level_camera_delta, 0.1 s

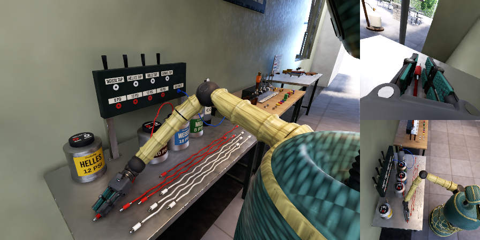R -318 606 506, -46 31 -83, -87 0 49, 21. Base. Camera 638, 0 39 92, 100 0 0

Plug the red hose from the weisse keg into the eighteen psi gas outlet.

R500504500500500500507 B500500500
